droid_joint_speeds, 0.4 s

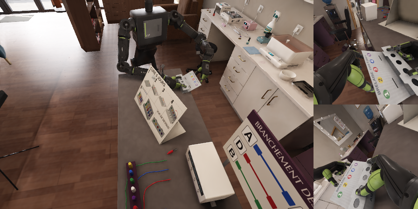R joints 33 23 -59 89 -6 -13 130, 541 66 45, 17 96 -21, 98 -18 -1, 67, tips 15 -8 122, 16 104 124, 6 44 74, -10 40 66, -22 39 59. L joints 45 44 -43 88 71 -57 23, 569 190 51, -9 -44 -89, -98 20 0, 72, tips 14 12 123, 15 -106 123, 6 -44 74, -10 -40 66, -21 -39 60. Torso joints 441. Base. Camera 1287 -508 842, -59 27 -76, 42 91 0

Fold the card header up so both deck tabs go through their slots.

[-0.02, -0.05, 0.03, 0.00, -0.03, -0.07, -0.01, 0.31, 0.002, -0.004, 0.001, 0.000, 0.000, 0.000, 0.000, 0.000, 0.000, 0.000, 0.000, 0.000, 0.000, 0.000, 0.000, 0.28, -0.15, -0.28, 0.36, -0.73, -0.46, 0.50, 0.26, 0.003, -0.001, -0.003, 0.001, 0.003, 0.001, 0.000, 0.000, 0.000, 0.000, 0.000, 0.000, 0.000, 0.000, 0.000, 0.000, 0.000, 0.000, 0.000]
